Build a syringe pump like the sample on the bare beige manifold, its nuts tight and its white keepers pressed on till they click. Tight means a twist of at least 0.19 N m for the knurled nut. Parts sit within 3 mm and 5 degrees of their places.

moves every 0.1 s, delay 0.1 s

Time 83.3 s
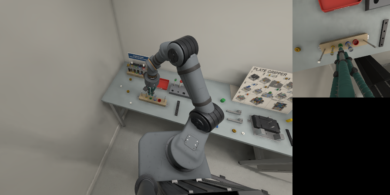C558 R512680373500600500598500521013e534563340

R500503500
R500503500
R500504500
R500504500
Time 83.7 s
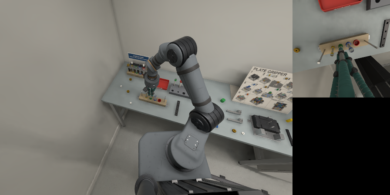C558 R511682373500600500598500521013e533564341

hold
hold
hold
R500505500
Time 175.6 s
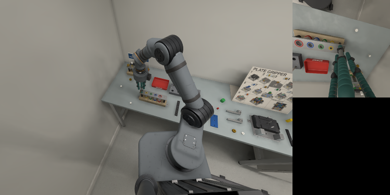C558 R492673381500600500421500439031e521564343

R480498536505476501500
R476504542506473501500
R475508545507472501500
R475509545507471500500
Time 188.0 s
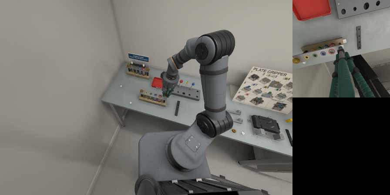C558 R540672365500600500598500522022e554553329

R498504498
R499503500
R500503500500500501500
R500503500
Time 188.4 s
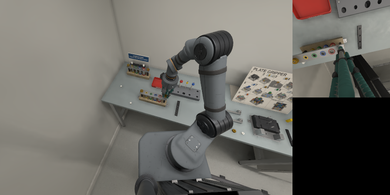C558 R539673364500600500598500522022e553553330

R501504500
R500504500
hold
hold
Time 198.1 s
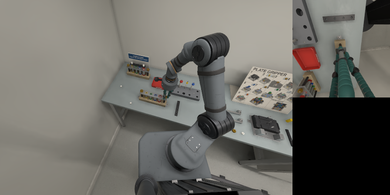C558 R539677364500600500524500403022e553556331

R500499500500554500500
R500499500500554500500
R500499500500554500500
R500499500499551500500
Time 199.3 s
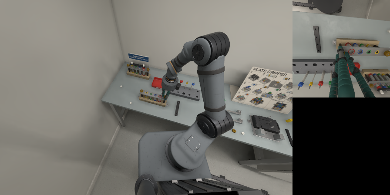C558 R539677364500600500414500450027e553555332

R500501500500448500500
R500501500500446500500
R500500500500445500500e502503498
R500500500500446500500
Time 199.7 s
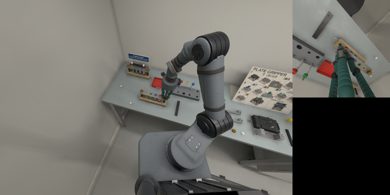C558 R539677364500600500470500405028e553555332

R500500499501446500500
R500500500501446500500
R500500501500446500500
R500500500500446500500
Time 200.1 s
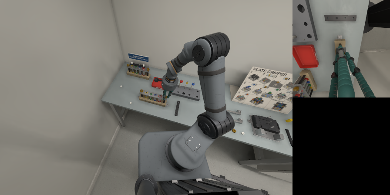C558 R539677364500600500559500419028e553555331

R500500500500446500500
R500500500500446500500
R500500500500446500500
R500500500500446500500
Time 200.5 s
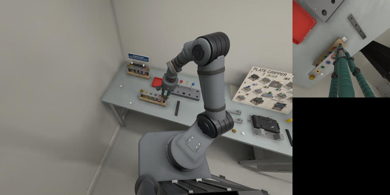C558 R539677364500600500599500488028e553555332

R500500500500446500500
R500500500500446500500
R500500500501446500500
R500500500501446500500
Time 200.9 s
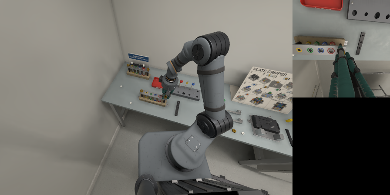C558 R539677364499600500582501557028e553555332

R500500499500446499500e500502498
R500500500500446499500
R500500500500446500500
R500500501500446500500
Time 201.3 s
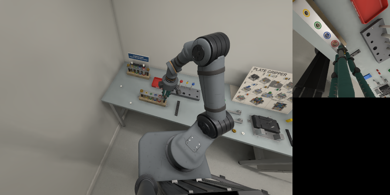C558 R539677364500600500503500600028e553555332

R500501500500446500500
R500500500501446500500
R500500500501446500500
R500500499500446500500
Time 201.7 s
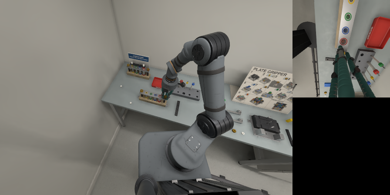C558 R539677364499600500429499570028e553555332

R500500500500446500500
R500500500500449500484
R500500500500467500500
R500500500500492500500
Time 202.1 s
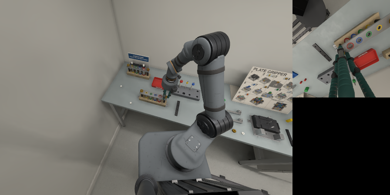C558 R539677364499600500400499501026e553555332

R500500500500521500500
R500500500500543500500e502502497
R500500499500553500500
R500500499500555500500
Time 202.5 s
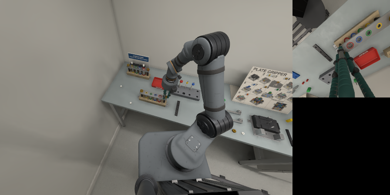C558 R539677364499600500404499530022e553555331

R499500499499555500500
R499500499499555500500
R499500499499555501500
R499500499499554501500
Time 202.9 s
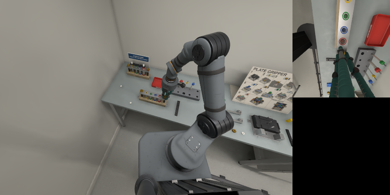C558 R539677364500600501459500591022e553555331

R499500499499554501500
R499500500499554501500
R499500500499554501500e503501498
R499500500500555501500
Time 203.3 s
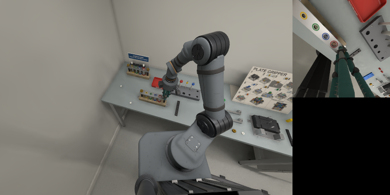C558 R539677364500600500548500588022e553555332

R499500500500555501500
R500500500500554501500
R500500500500554501500
R500500500499554501500
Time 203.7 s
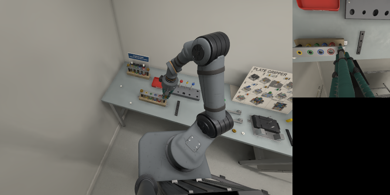C558 R539677364500600500594500533022e553555332

R500500500499555501500
R500499500500555500500e501500498
R500499500500555500500
R500499500500554500500
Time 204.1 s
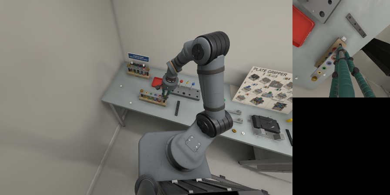C558 R539677364500600500588500452022e553555332

R500499500500554500500
R500499499500554500500
R500499499499554500500
R500499499499555501500e503501498
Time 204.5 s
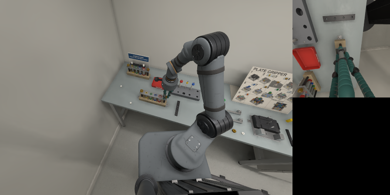C558 R539677364500600500525500403022e553555332

R500499499500555501500
R500499499500555500500
R500499499499555500500
R500499499499550500500
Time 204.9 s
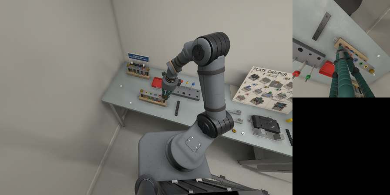C558 R539677364500600500444500417022e553555332

R500499499499531500500
R500499499500511500500
hold
hold
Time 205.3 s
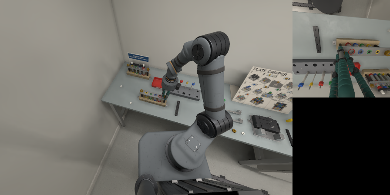C558 R539677364500600500412500453022e553555332

R500499499500499500514
R500499499500494500506
R500499499500475500500
R500500500500456500500
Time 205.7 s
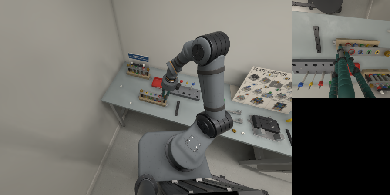C558 R539677364500600500414500450028e553555332

R500500501500448500500
R500500501500446500500
R499500500500446500500e502502497
R499500500500445500500
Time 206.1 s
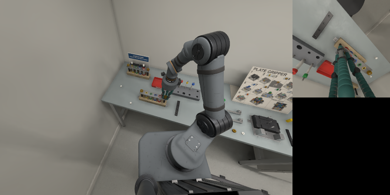C558 R539677364500600500480500402028e553555331

R501500500500445500500
R500500500501446500500
R500501500501447500500
R500500500500446500500
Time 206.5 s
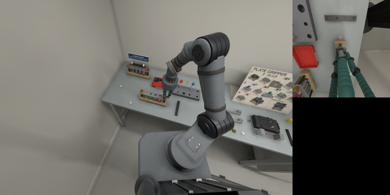C558 R539677364500600500559500419028e553555331

R501500500500446500500
R500500500500446500500
R500500500500446500500
R500500500500446500500
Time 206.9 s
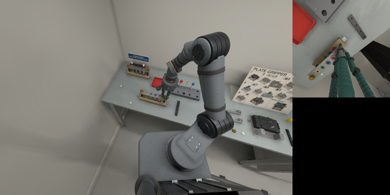C558 R539677364500600500599500489028e553555332

R500500500500446500500
R500500500500446500500
R500500500500446500500
R500500500501446500500
